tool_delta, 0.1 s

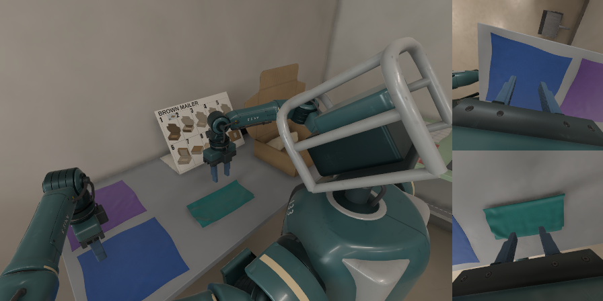R -28 501 657, 1 100 0, 76 0 66, 44. L -336 504 366, 1 100 -1, -66 1 75, 46. Base. Camera 624, -1 52 86, 100 2 0

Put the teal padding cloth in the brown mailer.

R499499503500500500505 L500500500500500500500 B500500500
